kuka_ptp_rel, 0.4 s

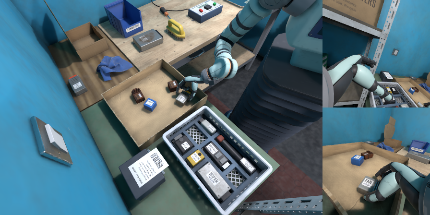R joints -12 25 -5 130 12 -116 154, 339 -410 941, 58 -12 -81, -13 -99 5, 37, tips 12 5 105, 13 73 105, 5 36 62. L joints 44 53 -29 107 109 -40 51, 489 73 1205, -17 -92 -37, -95 25 -18, 81, tips 13 10 103, 18 -89 104, 3 -89 105. Torso joints 345. Base. Camera 740 -234 1525, -42 -33 -84, -52 85 -7

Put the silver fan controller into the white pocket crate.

R: PTP_REL {A1 -0.39, A2 -1.10, A3 0.30, A4 -0.89, A5 -1.88, A6 2.16, A7 -1.41}
L: PTP_REL {A1 0.20, A2 0.12, A3 0.01, A4 0.07, A5 -0.02, A6 -0.03, A7 0.26}
SET_torso({t1 -1.4})
